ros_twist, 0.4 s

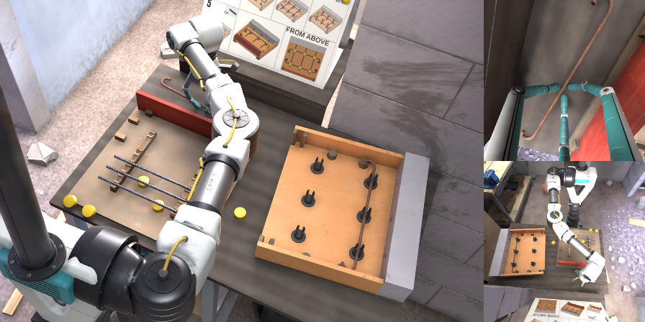R 739 23 12, -2 0 -100, -98 19 2, 18, tips 0 -16 199, 13 8 200, -13 8 199. Base. Camera -236 -400 1243, 55 16 -82, 37 -93 6

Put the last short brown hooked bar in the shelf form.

twist: {linear: {x: -0.002, y: -0.001, z: -0.002}, angular: {x: 0.00, y: 0.00, z: 0.00}}
gripper: {position: 0.009}
thumb: {thumb_x: 0.000, thumb_y: 0.012, thumb_z: -0.002}
index: {index_x: -0.011, index_y: -0.007, index_z: -0.001}
middle: {middle_x: 0.010, middle_y: -0.008, middle_z: 0.000}
cmd_vel: {linear: {x: 0.000, y: 0.000}, angular: {z: 0.000}}
